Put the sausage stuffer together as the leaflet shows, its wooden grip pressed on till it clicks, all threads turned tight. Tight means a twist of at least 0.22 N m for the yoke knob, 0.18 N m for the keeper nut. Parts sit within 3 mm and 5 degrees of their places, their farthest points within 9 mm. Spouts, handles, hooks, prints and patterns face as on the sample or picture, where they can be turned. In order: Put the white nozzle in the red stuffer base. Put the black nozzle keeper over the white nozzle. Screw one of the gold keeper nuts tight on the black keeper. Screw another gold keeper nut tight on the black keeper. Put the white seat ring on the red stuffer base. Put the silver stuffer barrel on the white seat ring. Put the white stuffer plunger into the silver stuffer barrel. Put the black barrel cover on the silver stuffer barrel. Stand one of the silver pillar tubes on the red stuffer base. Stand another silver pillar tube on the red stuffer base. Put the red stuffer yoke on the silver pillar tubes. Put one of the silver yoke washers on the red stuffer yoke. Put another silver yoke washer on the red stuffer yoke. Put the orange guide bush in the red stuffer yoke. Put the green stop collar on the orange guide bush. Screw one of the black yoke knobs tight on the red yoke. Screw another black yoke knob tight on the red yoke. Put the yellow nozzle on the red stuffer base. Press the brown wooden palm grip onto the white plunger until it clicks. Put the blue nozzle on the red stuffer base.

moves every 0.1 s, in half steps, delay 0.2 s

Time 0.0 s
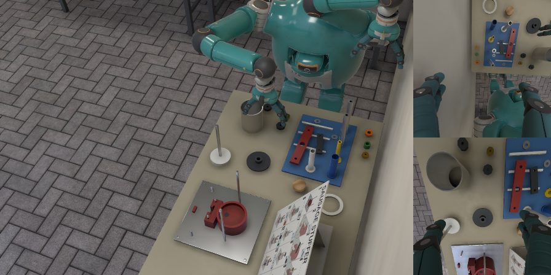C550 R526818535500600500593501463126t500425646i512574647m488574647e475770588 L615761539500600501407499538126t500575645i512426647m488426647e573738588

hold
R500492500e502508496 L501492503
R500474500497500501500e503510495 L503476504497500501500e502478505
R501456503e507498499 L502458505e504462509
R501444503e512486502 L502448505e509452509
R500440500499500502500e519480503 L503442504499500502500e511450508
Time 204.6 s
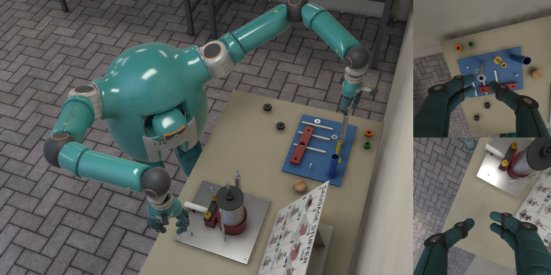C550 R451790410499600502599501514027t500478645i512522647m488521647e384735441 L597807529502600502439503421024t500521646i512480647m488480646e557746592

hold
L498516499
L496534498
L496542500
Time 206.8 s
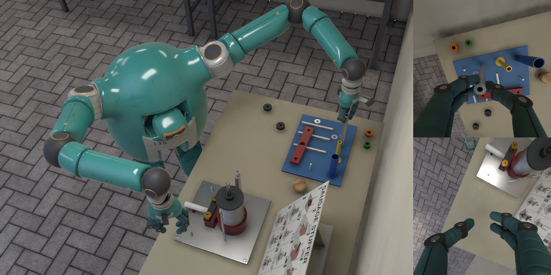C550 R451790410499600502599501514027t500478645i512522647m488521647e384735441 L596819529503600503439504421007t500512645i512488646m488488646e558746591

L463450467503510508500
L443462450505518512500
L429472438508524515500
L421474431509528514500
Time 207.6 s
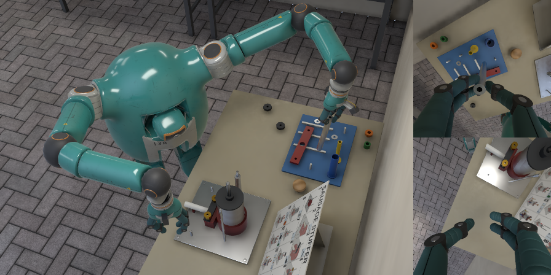C550 R451790410499600502599501514027t500478645i512522647m488521647e384735441 L575802512492599510421500438007t500512645i512488646m488487646e561746579

L422474430498526504500
L422478430496524503500
L422478430494524503500
L422476430492524503500
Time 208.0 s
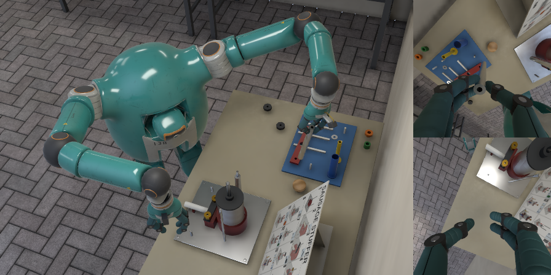C550 R451790410499600502599501514027t500478645i512522647m488521647e384735441 L557796497490599513410497456007t500512645i512488646m488487646e563745564

L423474428492524503500e487486425
L425472429493524501500e484486428
L425470429491522500500e477482427
L425466431492522498500
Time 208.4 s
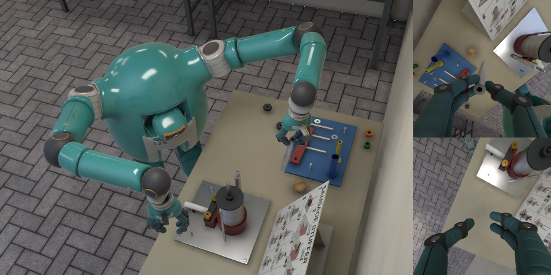C550 R451790410499600502599501514027t500478645i512522647m488521647e384735441 L540791482491599510404494474007t500512645i512488646m488487646e561743549

L425460431492524494500t500482492m500516493
L427454432494526490500
L428450435494526490500
L428448439495526488500
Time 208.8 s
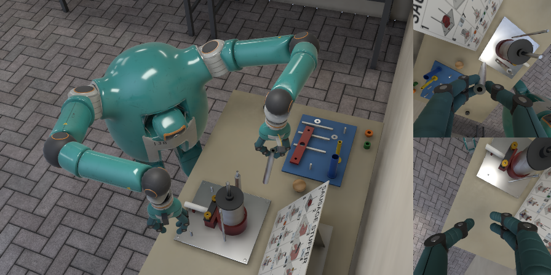C550 R451790410499600502599501514027t500478645i512522647m488521647e384735441 L523783467495600505400495492007t500512645i512488646m488487646e555739531

L427448441497526489500e427456432
L422452441497528492500e419452439
L419458444498528495500e418466441
L416472445497528496500e422484443
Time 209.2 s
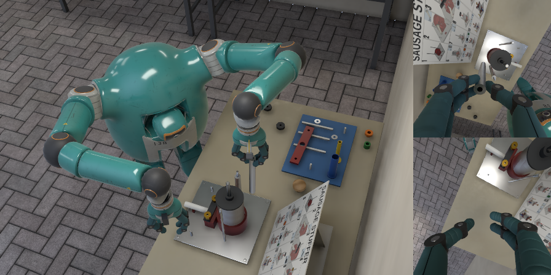C550 R451790410499600502599501514027t500478645i512522647m488521647e384735441 L507772453503600503401503512007t500512645i512488646m488487646e541732515

L418484446497526501500e427494450
L433492456495520504500
L454496471495514504500
L478498486
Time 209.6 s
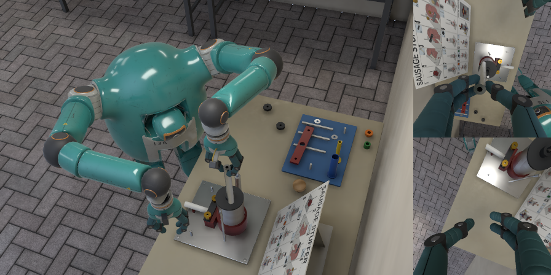C550 R451790410499600502599501514027t500478645i512522647m488521647e384735441 L489766441506600500406505533007t500512645i512488646m488488646e523727502

hold
L500500500
hold
hold
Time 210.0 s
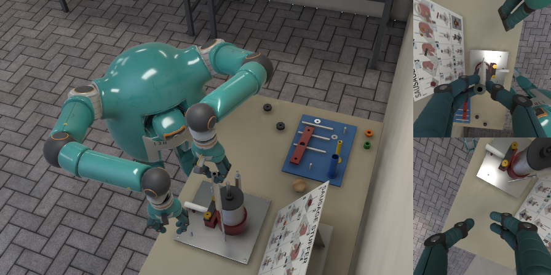C550 R451790410499600502599501514027t500478645i512522647m488521647e384735441 L482765437504600498408504538007t500512645i512488646m488488646e518727499

L504502500
L506504501
L506506501
L504504500
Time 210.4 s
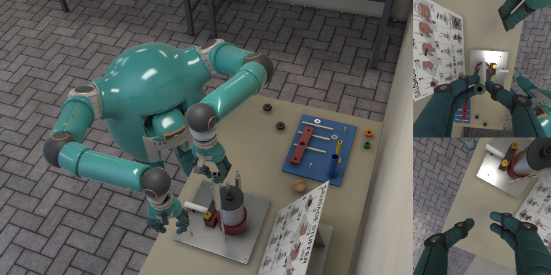C550 R451790410499600502599501514027t500478645i512522647m488521647e384735441 L483765437504600498408504538007t500512645i512488646m488488646e518728499

L503502499
hold
hold
hold
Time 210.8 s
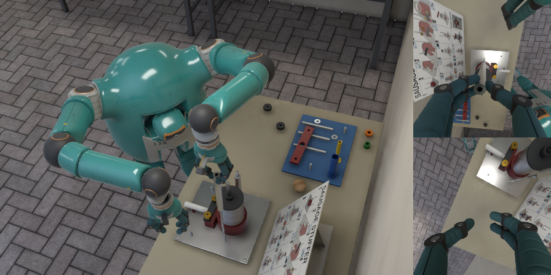C550 R451790410499600502599501514027t500478645i512522647m488521647e384735441 L484766437504600498408504538007t500512645i512488646m488488646e519728500

hold
L500502500
L500506500
L500508500
L500510500
L500510500
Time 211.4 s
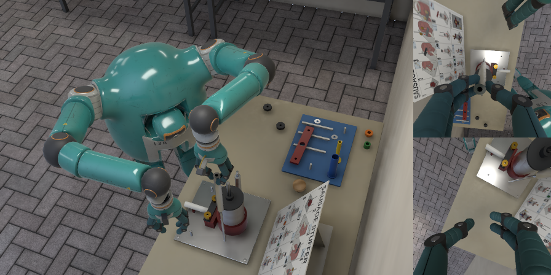C550 R451790410499600502599501514027t500478645i512522647m488521647e384735441 L484767437504600498408504538007t500512645i512488646m488488646e519728499

L500510500
L500510500500498500500
L500508500500486500500
L500506500500470500500
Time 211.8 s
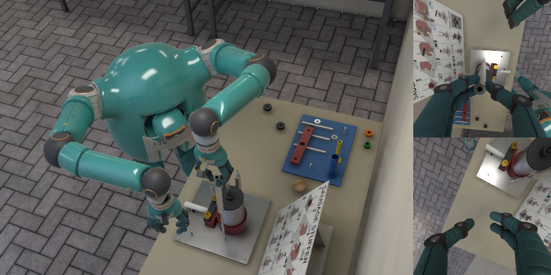C550 R451790410499600502599501514027t500478645i512522647m488521647e384735441 L484770437504600498408504538007t500512645i512488646m488488646e520729499

L498506499500464500500
L498506499500468500500
L499504502500494500500
L499504502500522500500
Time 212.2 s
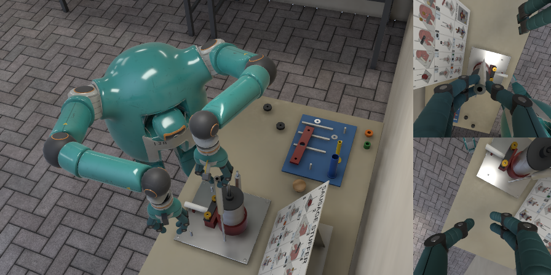C550 R451790410499600502599501514027t500478645i512522647m488521647e384735441 L484771437504600499402504518007t500512645i512488646m488488646e520730499

L502504501500536500500
L502506501500536500500
L500506500500522500500
L500506500
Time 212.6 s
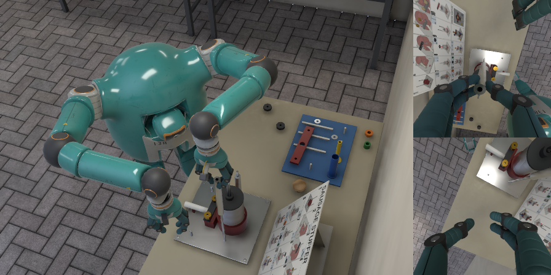C550 R451790410499600502599501514027t500478645i512522647m488521647e384735441 L484773437504600498406504533007t500512645i512488646m488488646e521731499

L500504500
hold
Lm500517492
hold
